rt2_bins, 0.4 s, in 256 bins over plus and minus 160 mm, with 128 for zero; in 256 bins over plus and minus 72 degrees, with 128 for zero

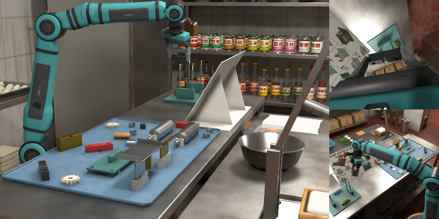R 641 344 236, -4 33 -94, -98 17 10, 89. Base. Camera 1487 -1485 495, -44 87 -25, 89 45 0

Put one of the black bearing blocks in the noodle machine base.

0 127 169 116 134 120 146 71 128 128 128
